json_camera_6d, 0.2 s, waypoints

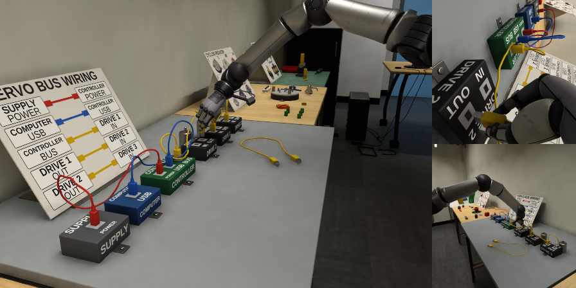R -40 -54 1138, -44 76 48, -43 29 -85, 3, tips 10 28 105, 13 49 106, 6 37 53, -8 36 47. Base. Camera 1209, 0 -95 -31
{"arm": {"position": [-0.040, -0.054, 1.138], "rotation": [0.787, 0.583, -0.199, -0.433, 0.293, -0.852], "gripper": 0.003, "thumb": [0.010, 0.028, 0.105], "index": [0.013, 0.049, 0.106], "middle": [0.006, 0.037, 0.053], "ring": [-0.008, 0.036, 0.047]}, "base": [0.000, 0.000, 0.000]}

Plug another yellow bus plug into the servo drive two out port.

{"arm": {"position": [-0.040, -0.048, 1.139], "rotation": [0.751, 0.627, -0.206, -0.456, 0.268, -0.849], "gripper": 0.000, "thumb": [0.014, 0.043, 0.101], "index": [0.016, 0.035, 0.101], "middle": [0.006, 0.037, 0.053], "ring": [-0.008, 0.035, 0.048]}, "base": [0.000, 0.001, 0.000]}
